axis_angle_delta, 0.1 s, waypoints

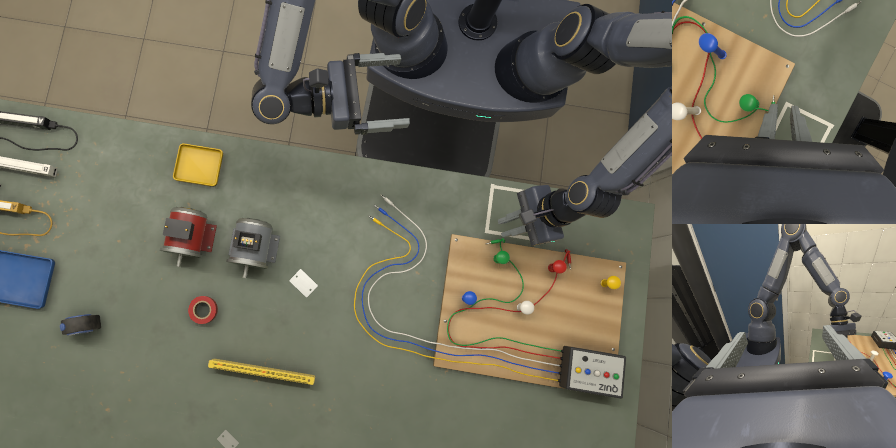R 290 -158 1152, -30 95 -7, 95 30 5, 110. L 441 136 911, 20 -39 -90, -91 -40 -3, 18. Base. Camera 674 -182 2056, -14 -4 -99, -21 98 -1

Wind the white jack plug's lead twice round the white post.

right position: 0.0 -0.1 0.0
left position: -0.4 -8.7 -0.8; rotation: 0.17 0.04 -0.98 14.8
base: 0.0 0.0 0.0
